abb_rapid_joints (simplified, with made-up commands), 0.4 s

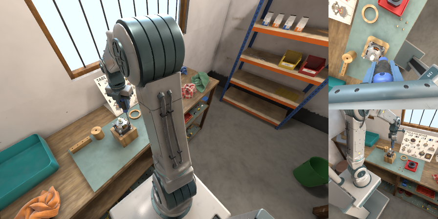R joints 13 12 8 112 -2 56 -132, 484 -47 296, 0 0 -100, -79 -62 0, 31. Torso joints 589. Base. Camera -15 99 780, 53 -43 -73, -63 -77 0
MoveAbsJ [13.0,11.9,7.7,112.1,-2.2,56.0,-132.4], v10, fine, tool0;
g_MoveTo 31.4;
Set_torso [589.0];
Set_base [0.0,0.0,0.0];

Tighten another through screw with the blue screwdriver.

MoveAbsJ [13.0,12.2,7.7,112.4,-2.2,55.3,-132.8], v10, fine, tool0;
g_MoveTo 21.4;
Set_base [0.1,0.0,0.0];
